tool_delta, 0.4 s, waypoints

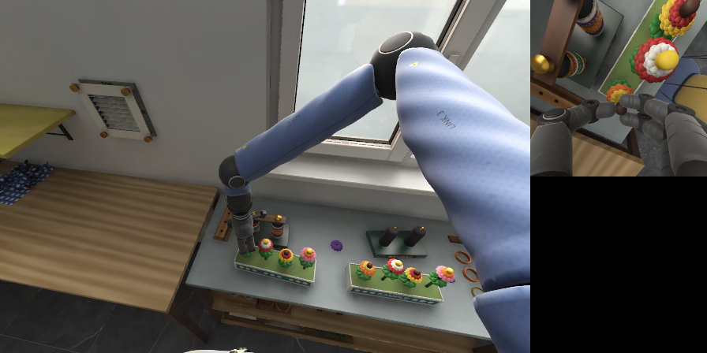R -79 761 409, -1 100 0, 27 0 -96, 4, tips 0 -15 158, 15 10 160, -15 12 160. Base. Head 10 45. Camera 1666, 0 71 70, 100 0 0

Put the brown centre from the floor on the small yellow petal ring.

R503499507500500500496t500502499i500498499m500497498 B500500500 E499500
